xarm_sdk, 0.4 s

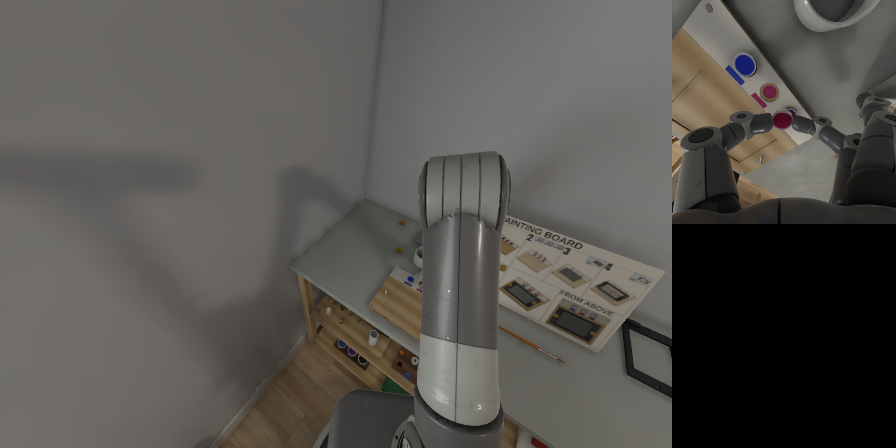R 549 -128 64, 1 -4 -100, 33 -94 4, 22, tips 0 -25 157, 30 101 173, 0 20 160, -30 111 168. Base. Camera 23 167 807, 73 9 -68, 12 -99 0
arm.set_servo_cartesian([548.7, -128.1, 63.6, 177.6, 0.4, 19.3])
arm.set_gripper_position(121)
arm.move_thumb(0.0, -25.4, 157.5)
arm.move_index(30.3, 100.7, 172.9)
arm.move_middle(0.0, 19.6, 159.6)
arm.move_ring(-30.3, 111.4, 167.9)
base.move(0.0, 0.0, 0.0)

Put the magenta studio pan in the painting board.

arm.set_servo_cartesian([561.2, -102.5, 54.3, 177.9, 0.0, 22.2])
arm.set_gripper_position(41)
arm.move_thumb(0.0, -23.2, 156.7)
arm.move_index(30.3, 100.4, 173.1)
arm.move_middle(0.0, 15.4, 157.7)
arm.move_ring(-30.3, 112.5, 167.4)
